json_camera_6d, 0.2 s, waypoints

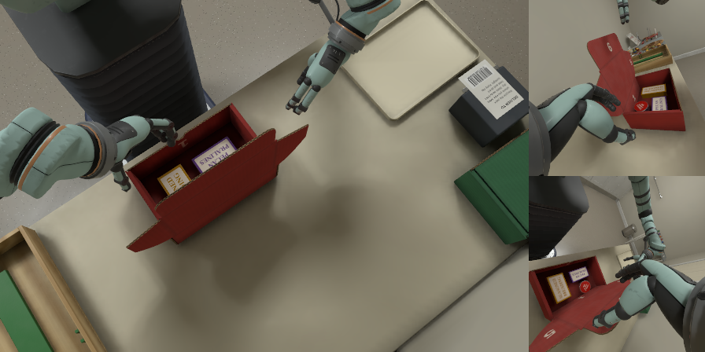R -167 -22 677, 11 46 88, 56 -76 32, 75, tips 13 -5 104, 18 83 106, 3 83 105. L 60 -151 869, -42 35 84, 28 -83 49, 49, tips 13 -9 105, 18 -72 106, 4 -70 105. Base. Camera 966, 1 -29 -96
{"right": {"position": [-0.167, -0.022, 0.677], "rotation": [-0.817, -0.460, 0.347, 0.565, -0.759, 0.323], "gripper": 0.075, "thumb": [0.013, -0.005, 0.104], "index": [0.018, 0.083, 0.106], "middle": [0.003, 0.083, 0.105]}, "left": {"position": [0.060, -0.151, 0.869], "rotation": [-0.860, -0.445, -0.251, 0.284, -0.825, 0.488], "gripper": 0.049, "thumb": [0.013, -0.009, 0.105], "index": [0.018, -0.072, 0.106], "middle": [0.004, -0.070, 0.105]}, "base": [0.000, 0.000, 0.000]}

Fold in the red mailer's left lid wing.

{"right": {"position": [-0.124, -0.011, 0.666], "rotation": [-0.886, -0.340, 0.315, 0.444, -0.817, 0.368], "gripper": 0.075, "thumb": [0.013, -0.005, 0.104], "index": [0.018, 0.083, 0.106], "middle": [0.003, 0.083, 0.105]}, "left": {"position": [0.077, -0.151, 0.862], "rotation": [-0.839, -0.378, -0.392, 0.157, -0.857, 0.490], "gripper": 0.050, "thumb": [0.013, -0.008, 0.104], "index": [0.018, -0.070, 0.105], "middle": [0.004, -0.071, 0.105]}, "base": [0.000, 0.000, 0.000]}
